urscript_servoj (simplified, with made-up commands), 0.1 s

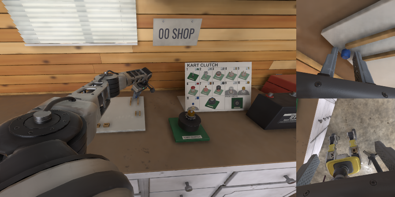R joints 136 28 -84 88 -46 115 -107, 325 -103 433, 0 0 -100, 0 -100 0, 110. L joints 73 56 -78 40 59 -80 -91, 473 650 28, -9 43 -90, -98 -19 0, 30. Torso joints 456. Base. Head 50 33. Camera 97 68 449, 54 64 -54, 77 -64 0
right: servoj([2.3804, 0.4851, -1.4737, 1.5433, -0.8047, 2.0045, -1.8693])
right: rq_move(0)
left: servoj([1.2727, 0.9850, -1.3666, 0.7065, 1.0338, -1.3930, -1.5878])
left: rq_move(184)
set_torso([0.456])
set_base([0.000, 0.000, 0.0000])
set_head([0.8733, 0.5746])

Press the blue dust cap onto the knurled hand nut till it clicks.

left: servoj([1.2740, 0.9797, -1.3662, 0.6965, 1.0330, -1.3953, -1.5842])
left: rq_move(254)
set_base([0.000, 0.000, 0.0002])
